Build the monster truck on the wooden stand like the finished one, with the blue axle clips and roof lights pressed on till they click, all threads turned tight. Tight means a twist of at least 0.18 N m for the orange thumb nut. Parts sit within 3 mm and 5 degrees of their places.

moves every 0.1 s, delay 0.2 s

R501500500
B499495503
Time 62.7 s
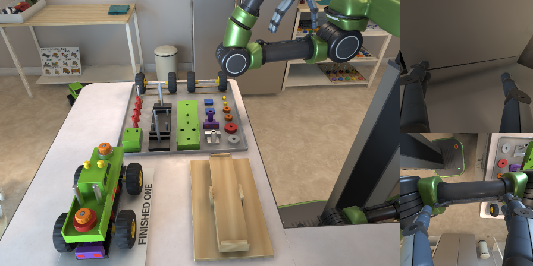C539 R576578491500600500402500481126t500425646i512574647m488574647e527601481 L569739376417554484553584510126t500575645i512426647m488426647e688674399

L501499500 B495483509
B491468518
R502500507 B487455525
B485448528
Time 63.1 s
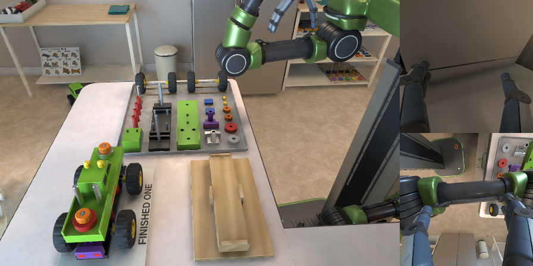C539 R576577492500600501402500479126t500425646i512574647m488574647e527601483 L570740378418554483553584512126t500575645i512426647m488426647e689674402

L500499502 B485449528
B488457524
B492469518
B496485509
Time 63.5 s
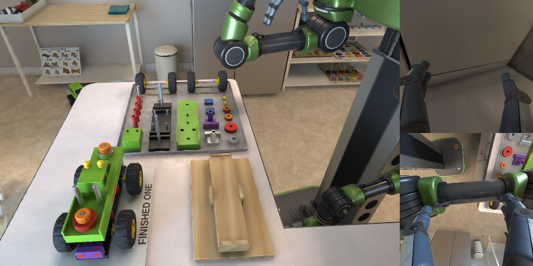C539 R574578513500600500404500471126t500425646i512574647m488574647e526601497 L579739397420554475552584515126t500575645i512426647m488426647e695674432

B500495509
B501493520
B501485538
B500477552
